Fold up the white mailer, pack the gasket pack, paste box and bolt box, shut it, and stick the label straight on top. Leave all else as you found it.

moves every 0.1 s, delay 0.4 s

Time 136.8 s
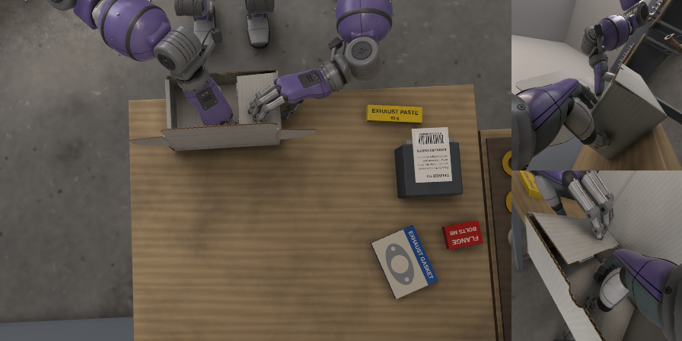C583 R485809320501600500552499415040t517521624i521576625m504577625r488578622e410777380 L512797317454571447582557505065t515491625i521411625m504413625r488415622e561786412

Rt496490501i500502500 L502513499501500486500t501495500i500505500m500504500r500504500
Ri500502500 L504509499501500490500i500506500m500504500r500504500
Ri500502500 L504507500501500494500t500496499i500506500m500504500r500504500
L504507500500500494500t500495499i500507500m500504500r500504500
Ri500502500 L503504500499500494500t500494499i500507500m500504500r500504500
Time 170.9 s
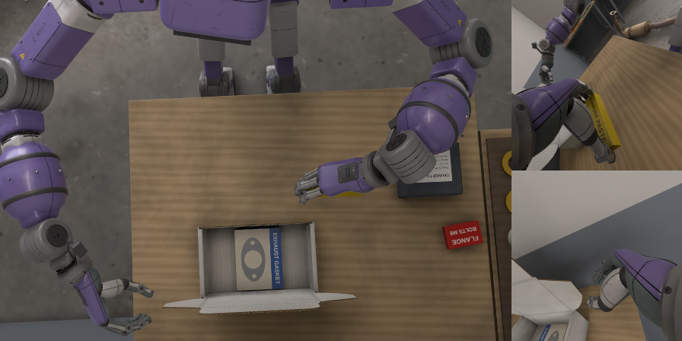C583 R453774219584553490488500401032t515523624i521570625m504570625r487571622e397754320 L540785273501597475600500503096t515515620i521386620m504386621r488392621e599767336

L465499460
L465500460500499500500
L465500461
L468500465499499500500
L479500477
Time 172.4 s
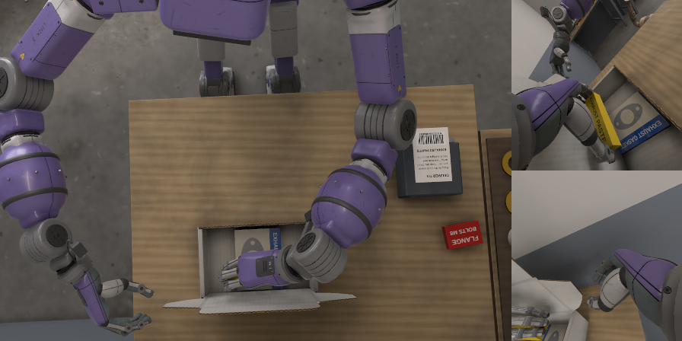C583 R453774219584553490488500401032t515523624i521570625m504570625r487571622e397754320 L507785235502597474600500506096t515515620i521386620m504386621r488392621e565760305

L500538500
L500527500
L500514501
L499508501
L500507500t500496501i500507503m500501500
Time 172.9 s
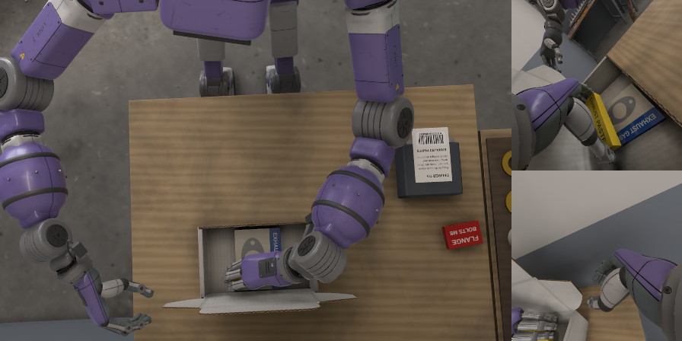C583 R453774219584553490488500401032t515523624i521570625m504570625r487571622e397754320 L508799233502597475600500507096t515516620i521386620m505387621r488392621e564765308

L500505500t500499500i500502501
L500503500t500501500i500499500m500499500
Lt500502499i500499499m500499499r500498499
Lt500502499i500499499m500498499r500497498
Lt498502499i500499499m500497498r500496498
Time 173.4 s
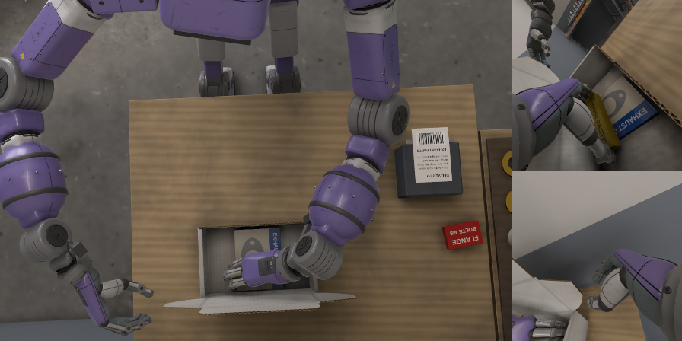C583 R453774219584553490488500401032t515523624i521570625m504570625r487571622e397754320 L508806233502597474600500507096t515516620i521385620m505387621r488392621e563766310

Lt500505497i500495496m500494496r500492495
Lt500507496m500496497r500491494
Lt499506496i500498497
Lt500503498i500501500r500496497
Lm499499500
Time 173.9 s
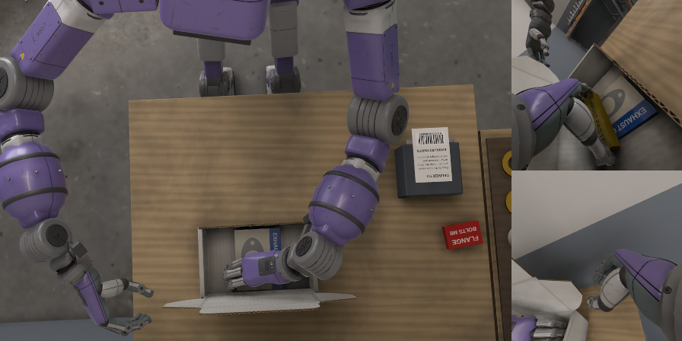C583 R453774219584553490488500401032t515523624i521570625m504570625r487571622e397754320 L508806233502597474600500507096t514520619i521382618m505384620r488388619e563766310

Lt501500500
Lt501500500
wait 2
L500479507t500496503i500505504m500507504r500504504
L500458513t500489507i500511507m500512507r500510507
L504449516t500488507i500513508m500513508r500512507
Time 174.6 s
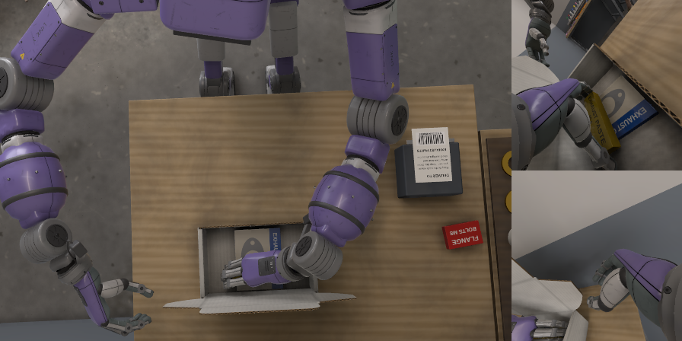C583 R453774219584553490488500401032t515523624i521570625m504570625r487571622e397754320 L508806233502597474600500507096t515526615i521380615m504380617r488380613e563766309

L511456515i500513507m500512505r500513506
L528472511t500493503i500506503m500505502r500507503
L544487506500499500500t500494502i500505502m500505500
L553498503i500503501r500503500
L554499503501499500500t500497501
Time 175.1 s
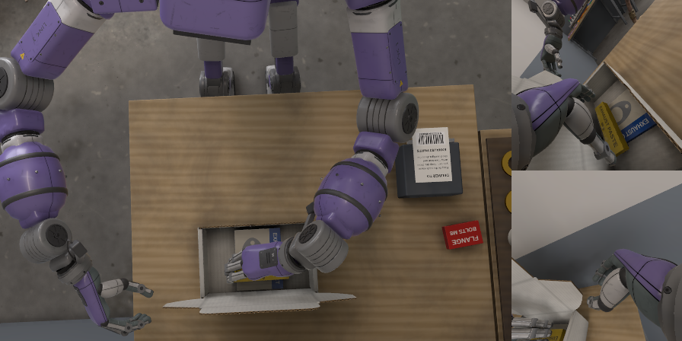C583 R453774219584553490488500401032t515523624i521570625m504570625r487571622e397754320 L510788239502597474600500507096t515515622i521392623m504393625r488391620e569764309

L554499503501499500500
L553499502500499500500
L554499502500499500500t500499500
L554498503
L553499504500499500500
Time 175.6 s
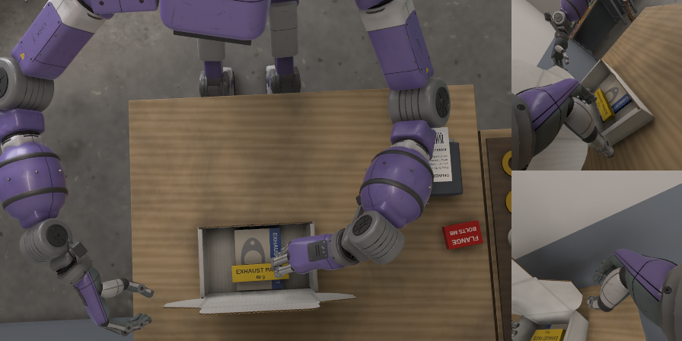C583 R453774219584553490488500401032t515523624i521570625m504570625r487571622e397754320 L536784242502597474600500509096t515509624i521399626m504398625r488397621e585762316

L554500505500498500500
L552502507
L553502508501498499500
L552503509501497499500
L553504510500497500500
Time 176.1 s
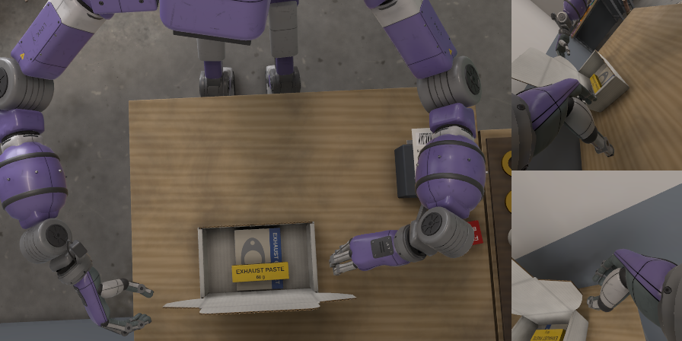C583 R453774219584553490488500401032t515523624i521570625m504570625r487571622e397754320 L564784244502596474599501511095t515508624i521399626m504398625r488397621e597758324

L553505511500497500500
L552504511
L553504511500498499500
L550505510500497499500
L541514509
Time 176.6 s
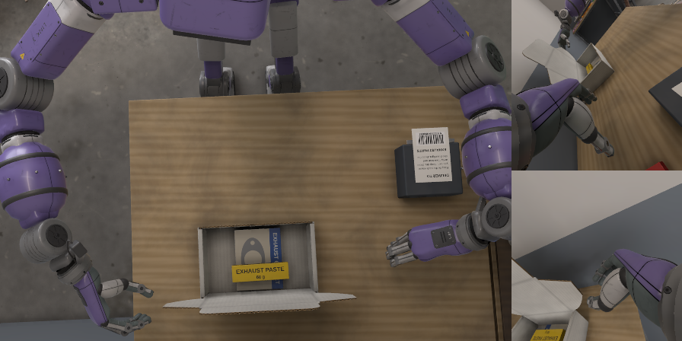C583 R453774219584553490488500401032t515523624i521570625m504570625r487571622e397754320 L592786249503597474599501515095t515508624i521399626m504398625r488397621e606754331

L530522507500498500500
L518518504
L508508501
hold
L500501500
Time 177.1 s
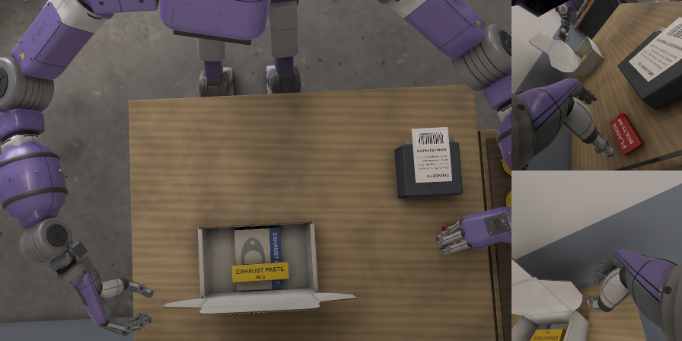C583 R453774219584553490488500401032t515523624i521570625m504570625r487571622e397754320 L616792254504597474598501519095t515508624i521399626m504398625r488397621e609750333

hold
hold
L499514499t500498500m500502500r500502500
L498529499t500496501i500499499
L498537499t500491502i500501501m500503501
L500534500500501499500t500500501m500501500
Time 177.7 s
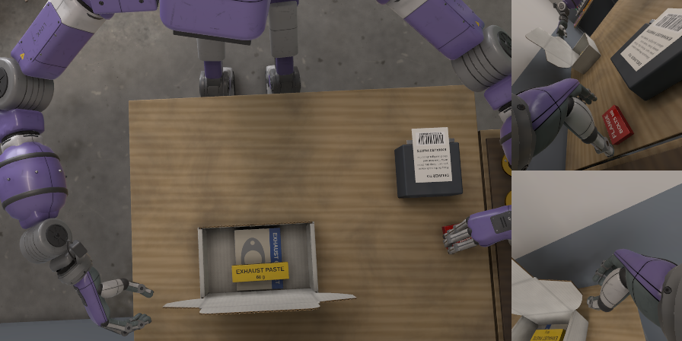C583 R453774219584553490488500401032t515523624i521570625m504570625r487571622e397754320 L618794255505597474598500519095t515508624i521399626m504398625r488397621e609750333

L500520500t500497500i500498499m500501500
L500507500500500500500t500504499i501500499
hold
Lt500500499i500502500m500503500r500503500
Lt500493500i500507500m500508500r500509500
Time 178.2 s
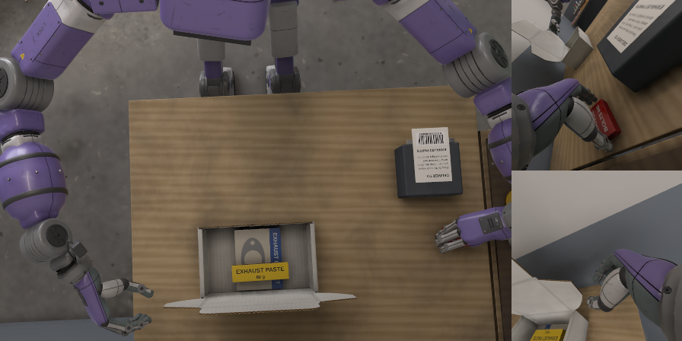C583 R453774219584553490488500401032t515523624i521570625m504570625r487571622e397754320 L617809254505597474598500518088t515503625i520400626m504401625r488399621e605754331

Lt500489500i500512500m500512500r500512500
L500500500t500488500i500512500m500512500r500512500
Lt500499500i500501500m500501500r500505500
Lt500495501i500500501
Lt500490501i500502501m500499500r500501500
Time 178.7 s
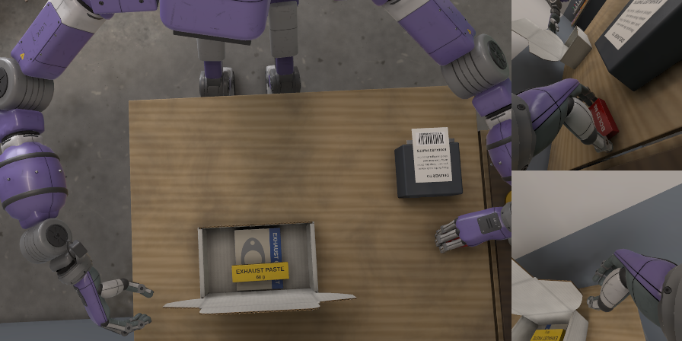C583 R453774219584553490488500401032t515523624i521570625m504570625r487571622e397754320 L617809254505597474598500519076t515499625i521407625m504408625r488407621e605754330

Lt500489501i500504501m500502500r500502500
Lt500490500i500505500m500503500
Lm500504500
hold
Lt500490500i500506500
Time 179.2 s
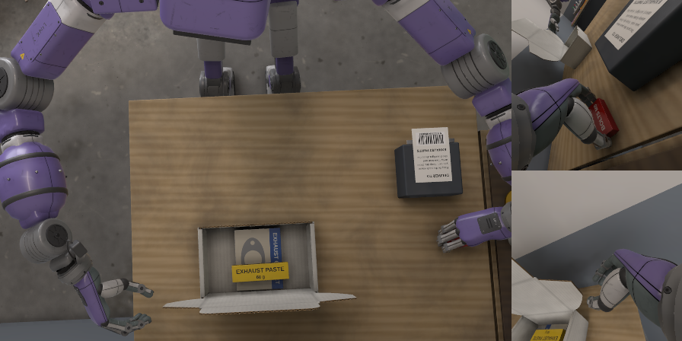C583 R453774219584553490488500401032t515523624i521570625m504570625r487571622e397754320 L617809254505597474598500519071t516495625i521410626m504409625r488411621e605754330

hold
L500497500r500503500
L500479500
L500458500500501500500
L498447500500502500500
L493449500500503500500
L477464499500503500500
L460481498500502500500e502504507
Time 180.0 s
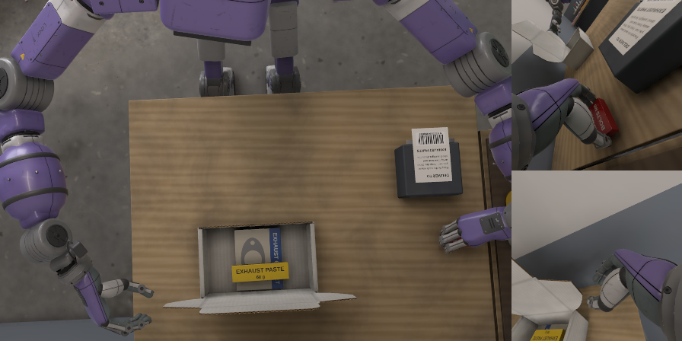C583 R453774219584553490488500401032t515523624i521570625m504570625r487571622e397754320 L617800254505597475598500518071t516496625i521410626m504410625r488413621e607752332

L450492498500502501500
L447497498500502501500
L446500497
L448500497500501500500
L447500498t499490500r500502500
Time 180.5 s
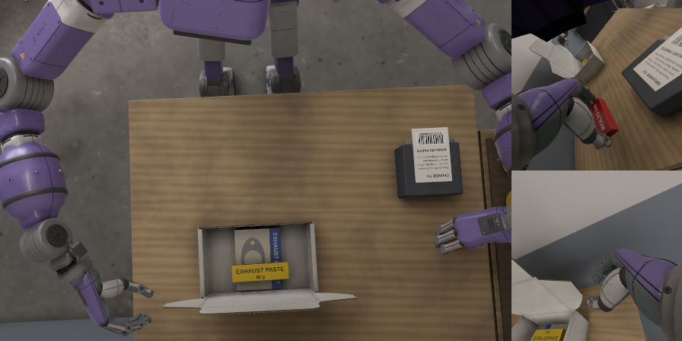C583 R453774219584553490488500401032t515523624i521570625m504570625r487571622e397754320 L603784254504597474599499514071t516496625i521410626m504410625r488413621e609751335

L447500498500502501500
L447500498
L448500497
L447500497500501501500
L447499498500502500500
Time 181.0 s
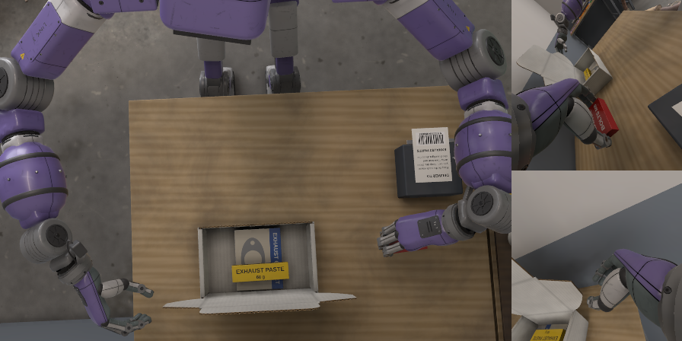C583 R453774219584553490488500401032t515523624i521570625m504570625r487571622e397754320 L575784252503597474599500512071t515496625i521410626m504410625r488414621e604758333

L448499498
L447500498
L448500498500501501500
L447499498500502501500
L447499498
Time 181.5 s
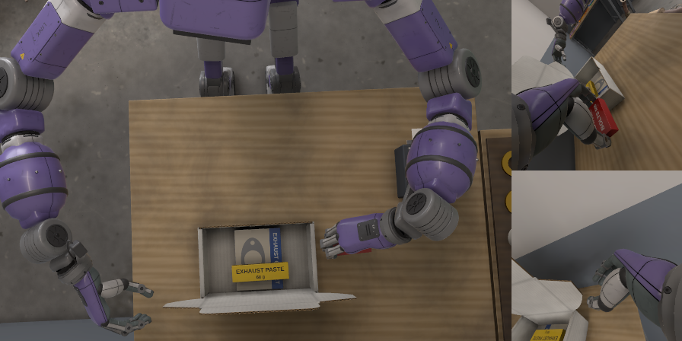C583 R453774219584553490488500401032t515523624i521570625m504570625r487571622e397754320 L547784251503597474600499509071t515496625i521410626m504410626r488414621e594763325

L448500497499501500500
L450500498500501500500
L455499498500501500500
L469500499
L486500499499501501500
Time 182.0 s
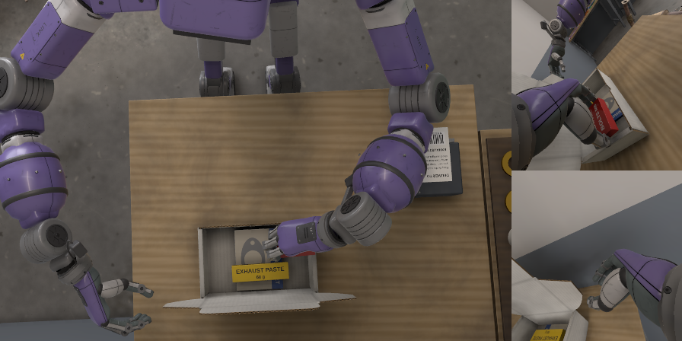C583 R453774219584553490488500401032t515523624i521570625m504570625r487571622e397754320 L520784249502597474600500507071t515496625i521410626m504410626r488414621e580766316

L497500500
hold
hold
hold
L502501501500501500500
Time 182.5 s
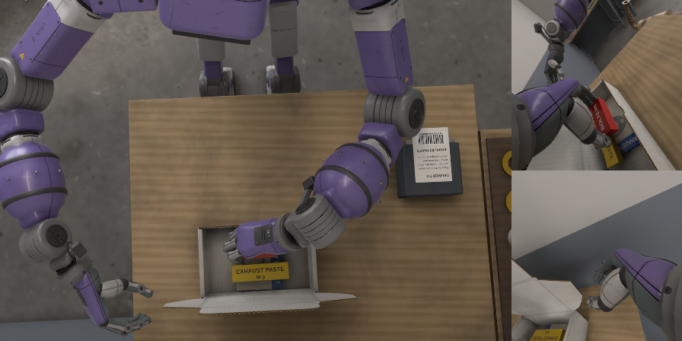C583 R453774219584553490488500401032t515523624i521570625m504570625r487571622e397754320 L506784248501597474600500506071t515495625i521410626m504410626r488414621e571766312

L502506501
L502519501500501500500
L501532500
L500539500
L500537500
L500526500
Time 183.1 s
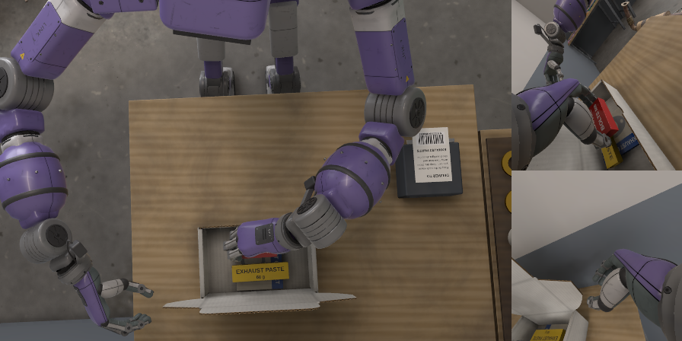C583 R453774219584553490488500401032t515523624i521570625m504570625r487571622e397754320 L506786249501597474600500505071t515495625i521410626m504410626r488414621e572767313

L500514500
L500507500
L500507500t500492500i499504500
L500505500t500497500i500501500m500501500r500501500
Lt500501500i500499500m500499500r500499500
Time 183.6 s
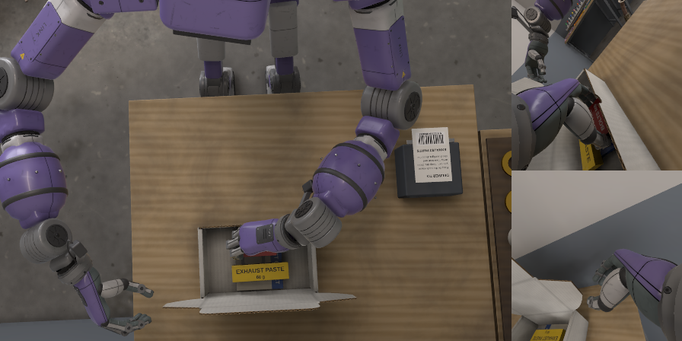C583 R453774219584553490488500401032t515523624i521570625m504570625r487571622e397754320 L507803249501597474600500505071t515495625i521410626m504410626r488414621e571772318

Lt500501500i500498500m500498500r500498500
Lt500502500i500498500m500497500r500497500
L500501500t500502500i500497500m500497500r500497500
Lt500505500i500495500m500494500r500493500
Lt500505500i500495500r500488500
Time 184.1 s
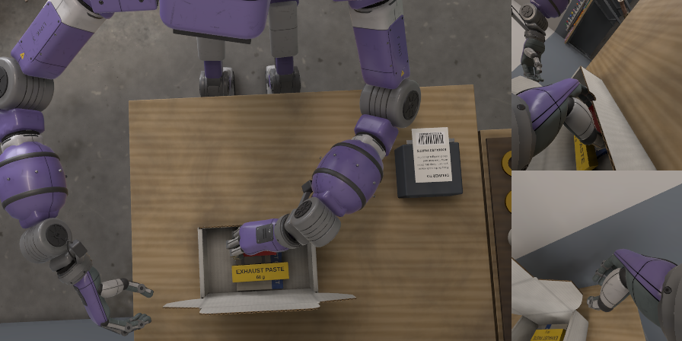C583 R453774219584553490488500401032t515523624i521570625m504570625r487571622e397754320 L507805249500596474600501504073t515497625i521409625m504409626r488414621e571773319

Lr500491500
Lr500496500
Lt500501500
hold
hold
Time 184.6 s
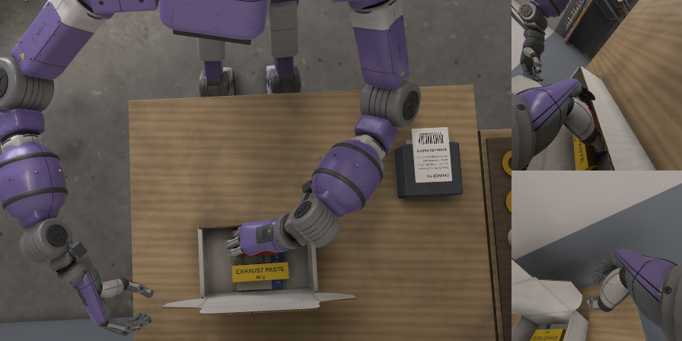C583 R453774219584553490488500401032t515523624i521570625m504570625r487571622e397754320 L507805249501597474600500505085t515503625i521403626m504403626r487403621e571773319

L500478500t500495500i500505500m500505500r500507500
L501456500t500489500i500511500m500511500r500512500
L509450499501498500500t500489500i500511500m500512500r500513500
L520458497504496500500t500490500i500511500m500512500r500513500
L536472495506494501500t500490500i500511500m500512500r500513500
L548485493507491502500t500490500i500512500m500512500r500512500
L555492493508490502500t500491500i500512500m500511500r500506500
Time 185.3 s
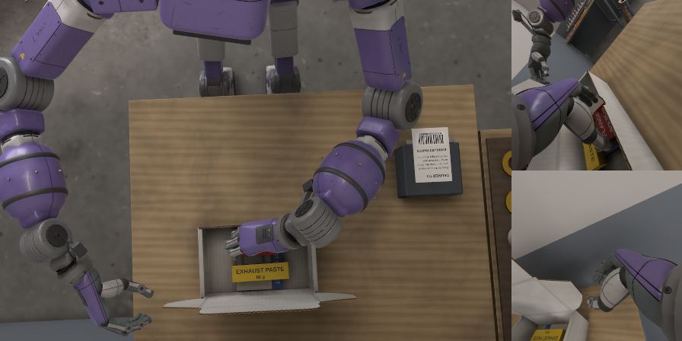C583 R453774219584553490488500401032t515523624i521570625m504570625r487571622e397754320 L507794249501597474600501505072t515497625i521410626m504410626r487410621e572768315

L555492493509490501500t500491500i500505500m500506500r500505500
L555492492509490501500t500500499m500501500r500503500
L554493492508489502500t500495499i500505499m500503499
L553493492508488503500i500502500m500501500
L547493491509486504500t500496500i500502500m500502500
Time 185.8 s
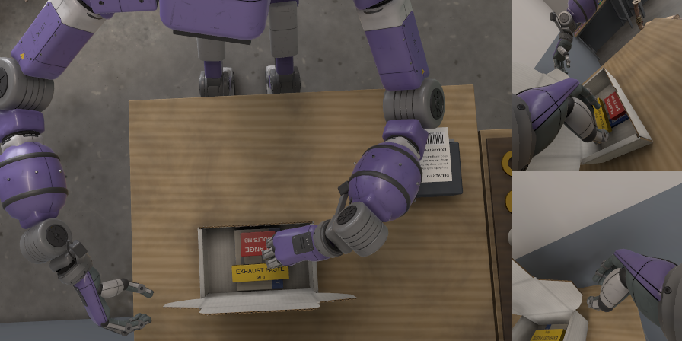C583 R453774219584553490488500401032t515523624i521570625m504570625r487571622e397754320 L529782247501599485598502519041t515483625i521427626m504427626r487426621e584762316

L533495491508485505500t499500500i500499500
L521495491508484507500t500499500i500501500
L513496492507485507500i500499500
L510497492507484508500
L508497492506484508500i500499500
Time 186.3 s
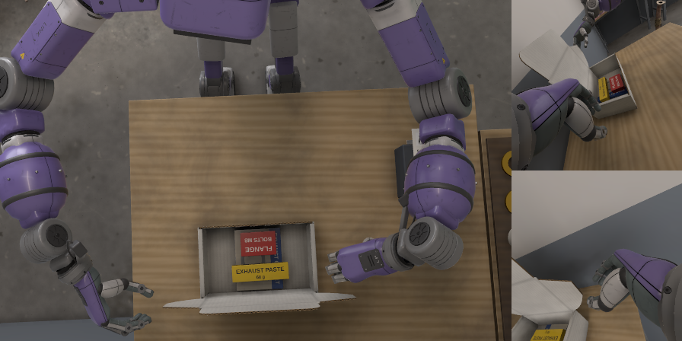C583 R453774219584553490488500401032t515523624i521570625m504570625r487571622e397754320 L555779243497600501591503541033t515477624i521430625m504430625r487429621e591756317

L508497492506484508500
L509497492506484508500
L509498492507483508500
L509497493507484508500
L509497493506484509500
